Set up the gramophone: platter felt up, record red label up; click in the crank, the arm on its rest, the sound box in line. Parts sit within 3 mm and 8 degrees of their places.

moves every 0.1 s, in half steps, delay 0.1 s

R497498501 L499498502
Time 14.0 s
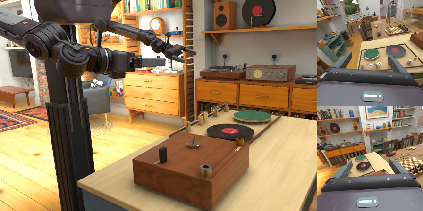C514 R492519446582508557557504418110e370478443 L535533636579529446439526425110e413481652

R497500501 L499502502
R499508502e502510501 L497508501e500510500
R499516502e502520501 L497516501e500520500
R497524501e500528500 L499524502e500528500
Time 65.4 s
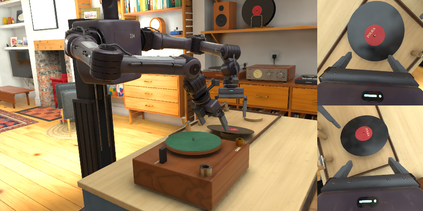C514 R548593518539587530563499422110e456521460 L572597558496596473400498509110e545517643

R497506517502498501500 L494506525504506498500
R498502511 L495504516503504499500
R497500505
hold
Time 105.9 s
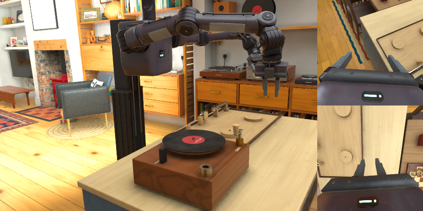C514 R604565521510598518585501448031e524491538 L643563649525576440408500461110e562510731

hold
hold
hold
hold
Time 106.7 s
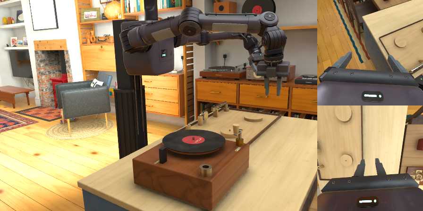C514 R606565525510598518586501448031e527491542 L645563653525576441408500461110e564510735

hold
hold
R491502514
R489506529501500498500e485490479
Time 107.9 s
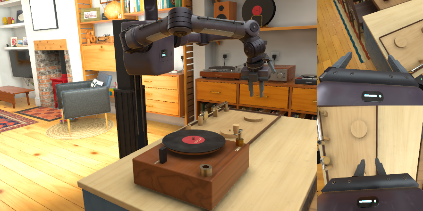C514 R599573556515596524584500446031e515491526 L645563652525576441408500461110e564510735

R476524598509504494500
R475524596509502494500
R475522596508502495500
R476524598508502495500
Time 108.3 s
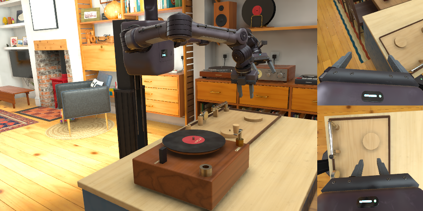C514 R594579578520594529583500444041e514497525 L645563652525576441408500461110e564510735

R477524597508502495500
R477524597508502495500
R477522597509502494500
R475522596509504494500
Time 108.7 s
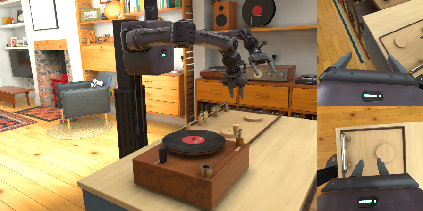C514 R590584600524591534582500443041e518503528 L645563653525576441408500461110e564510735

R477522589506504494500
R478520583505502496500
R480518573505500496500
R484514563505500496500
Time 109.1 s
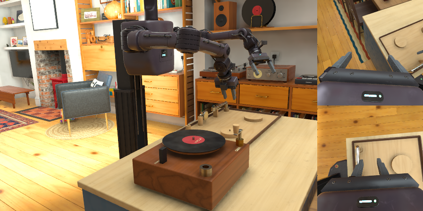C514 R585589620528588537580500441041e524509535 L645563652525576441408500461110e564510735

R486512548
R489508536501502498500
R491504525501502498500
R493502515
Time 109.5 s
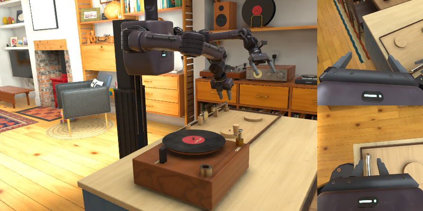C514 R583592632530587539580500440041e527513540 L645563652525576441408500461110e564510735

R496500507
hold
hold
hold
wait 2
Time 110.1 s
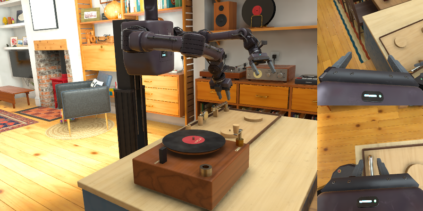C514 R582593634530587539580500440041e528514542 L645563652525576441408500461110e564510735

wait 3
R499498497
R502498497
hold
hold
R501506503501500498500
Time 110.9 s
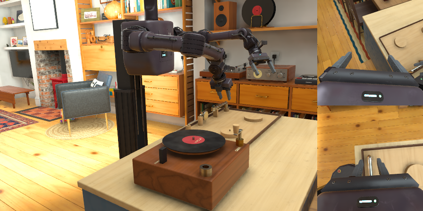C514 R583593633530587539580500440041e528514542 L645563652525576441408500461110e564510735

R505516508503500499494
R508526510
R510530511500500500488
R509528513
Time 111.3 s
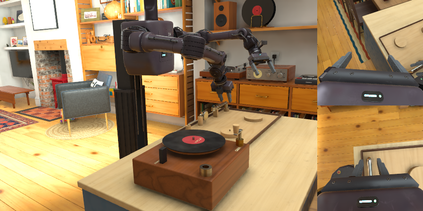C514 R585597635530586540580500440041e529516543 L645563652525576441408500461110e564510735

R505524510
R503516507
R502510504
hold
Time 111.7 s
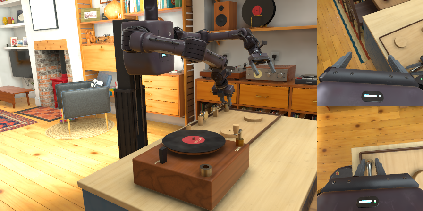C514 R586602637530586540580500440029e530519547 L645563653525576441408500461110e564510735

R497500501
R497498501500500500472
hold
hold
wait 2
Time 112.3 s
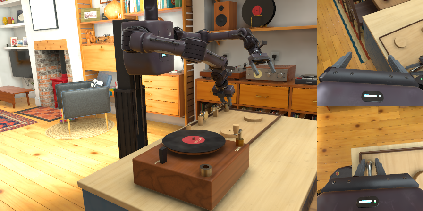C514 R587603638530587540580500440029e530519548 L645563652525576441408500461110e564510735

hold
hold
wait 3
R499494497
R498486496
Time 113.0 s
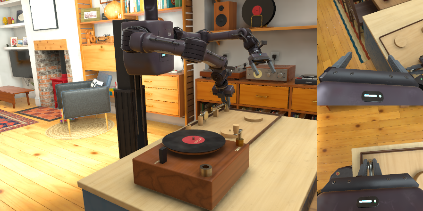C514 R586603638530587540580500440016e530519548 L645563653525576441408500461110e564510735

R498472496
R498462496
R497452493
R496448488500502500500
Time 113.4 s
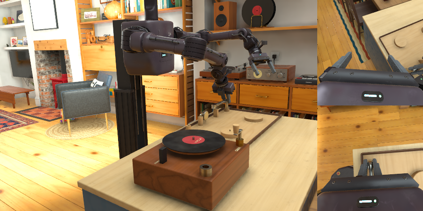C514 R587598637530586540580500440016e530517546 L645563652525576441408500461110e564510735

R495448471500506500500
R492452452500510500500
R493454432500514500500e473468450
R492456415500516500500
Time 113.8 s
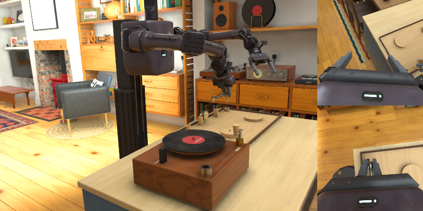C514 R586587631532586539577500436016e527511540 L645563653525576441408500461110e564510735

R490456406500518500500
R490458404500518500500
R490458404500520500500
R490456404500520500500
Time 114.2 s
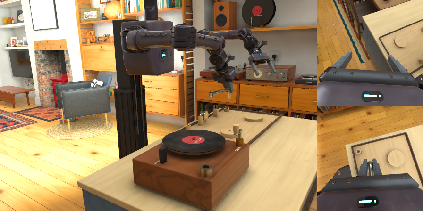C514 R585577611537586534568500426016e517505526 L645563652525576441408500461110e564510735

R490458404499518502500
R490458404499518502500
R490460404500520500500
R488462403500520500500
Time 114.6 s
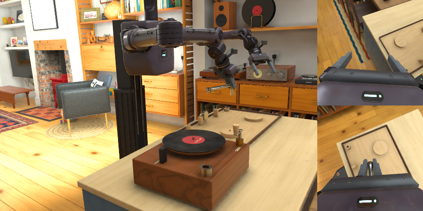C514 R583568590542586528556500417016e503501515 L645563652525576441408500461110e564510735

R486470402500520500500
R485478401499520502500e441490474
R481486398499522502500e440490479
R478492396500522500500
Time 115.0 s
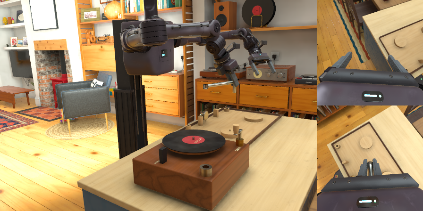C514 R580562568546586522542500409016e489499508 L645563652525576441408500461110e564510735

R476496395500522500500
R476498395500522500500
R476500395500524500500
R475500397497522501500
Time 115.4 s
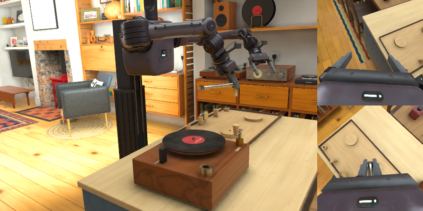C514 R576561545549586514526501404016e474500505 L645563652525576441408500461110e564510735

R475498397497522501500
R475498397500522500500
R472498398500524500500
R469498400500522500500e464500501
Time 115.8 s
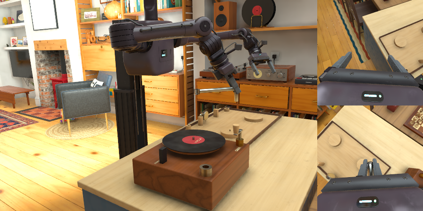C514 R571561521550586505509500400016e463502504 L645563652525576441408500461110e564510735

R466498400500522500500e470496502
R463498401500522500500
R460498402499522502500
R460498402499524502500
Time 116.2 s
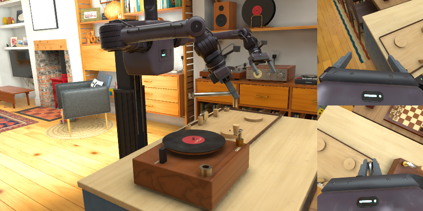C514 R564561499551586497492501400016e454502504 L645563652525576441408500461110e564510735

R460498402498524499500
R460500402498522499500
R458502402500522500500
R455506406500520500500
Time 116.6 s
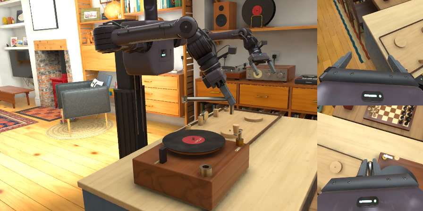C514 R555561477549586487475500403016e449503505 L645563652525576441408500461110e564510735

R453512409499520502500
R449518411499520502500
R447520415500518500500
R446522416500516500500
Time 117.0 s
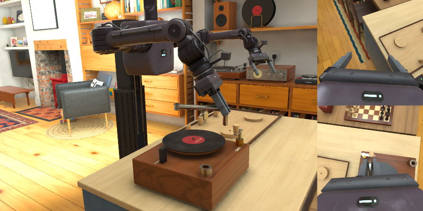C514 R545564456546586480460500408016e448504505 L645563652525576441408500461110e564510735

R449522420500516500500
R453520425498516499500
R458516436497514501500e517496496 Le507502497
R463514446499512502500
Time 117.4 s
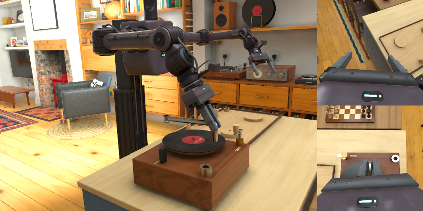C514 R534570437544586475449501414016e448506505 L645563652525576441408500461110e564510735

R472508459500508500500
R479508470500506500500
R485504479
R489502488500504500500
